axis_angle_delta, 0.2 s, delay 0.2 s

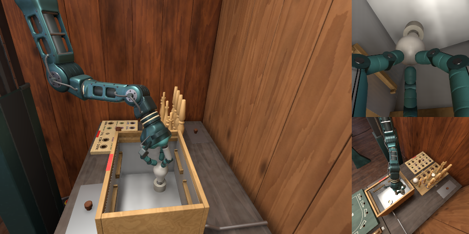R 466 -172 138, 15 7 -99, -61 79 -3, 19, tips 0 -20 150, 15 8 149, -14 8 149. Base. Camera 436 -673 557, 13 89 -44, 99 -10 8

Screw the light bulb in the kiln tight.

position: 0.2 0.0 -0.6; rotation: -0.05 -0.04 1.00 16.0; gripper: 2.9; thumb: 0.0 -0.4 0.2; index: 0.6 0.3 0.3; middle: -0.6 0.3 0.3
base: 0.0 0.0 0.0
